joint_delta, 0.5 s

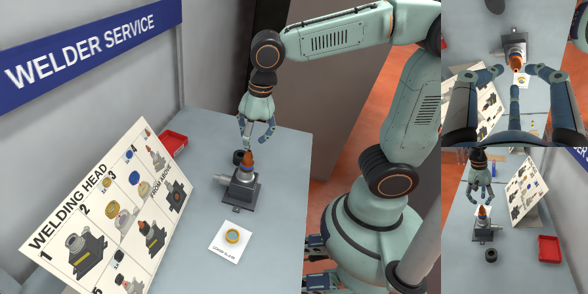R joints -10 -9 108 -3 70 -132, 347 55 233, 1 -2 -100, -80 60 -2, 42, tips 0 -29 146, 25 15 146, -25 15 146. Torso joints 198. Base. Camera 281 631 667, 20 -75 -64, -95 -30 6

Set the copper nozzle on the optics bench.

R490504519504478510500t500500500i500500500m500500500
